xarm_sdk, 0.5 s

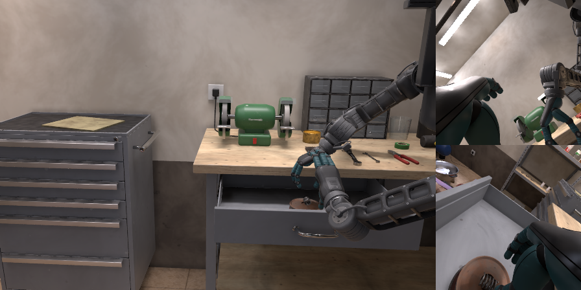R 443 45 127, 1 1 -100, 98 19 1, 44, tips 15 18 124, 21 76 125, 4 76 125, -12 77 122. L 416 263 223, 35 -86 -37, -12 36 -93, 96, tips 15 29 113, 21 -123 113, 4 -123 114, -12 -124 110. Base. Camera 468 1322 600, 22 -94 -26, -97 -24 1
right.set_servo_cartesian([442.6, 45.4, 126.8, 179.5, -0.4, 101.2])
right.set_gripper_position(387)
right.move_thumb(15.0, 17.6, 124.2)
right.move_index(21.0, 76.2, 125.4)
right.move_middle(4.1, 76.4, 125.2)
right.move_ring(-12.4, 76.8, 121.8)
left.set_servo_cartesian([416.1, 262.5, 222.9, -112.0, 1.4, -158.1])
left.set_gripper_position(850)
left.move_thumb(15.2, 29.2, 112.8)
left.move_index(21.0, -122.9, 112.8)
left.move_middle(4.0, -123.4, 114.1)
left.move_ring(-12.2, -124.0, 110.5)
base.move(0.0, 0.0, 0.0)

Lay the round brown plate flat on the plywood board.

right.set_servo_cartesian([441.5, 50.8, 69.1, 179.5, -0.4, 100.2])
right.set_gripper_position(337)
right.move_thumb(15.1, 19.5, 124.3)
right.move_index(20.9, 72.9, 125.4)
right.move_middle(4.1, 76.2, 125.1)
right.move_ring(-12.4, 73.8, 121.8)
left.set_servo_cartesian([416.0, 262.6, 222.7, -112.0, 1.4, -158.1])
left.move_thumb(15.2, 29.4, 112.7)
left.move_index(20.7, -122.4, 113.1)
left.move_middle(4.7, -123.1, 113.9)
left.move_ring(-12.3, -124.3, 110.0)
